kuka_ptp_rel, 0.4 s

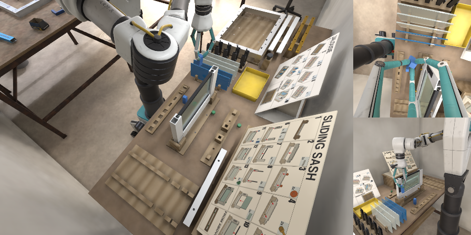R joints 76 18 -95 131 74 -92 137, 338 74 1038, 0 0 -100, 91 -40 0, 17, tips 0 -13 198, 13 8 199, -14 8 199. Torso joints 528. Base. Camera 610 -532 1590, -31 40 -86, 86 51 -7

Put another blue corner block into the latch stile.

PTP_REL {A1 4.75, A2 2.16, A3 3.74, A4 -0.76, A5 6.81, A6 -0.62, A7 -28.58}
GRIP(2.1)
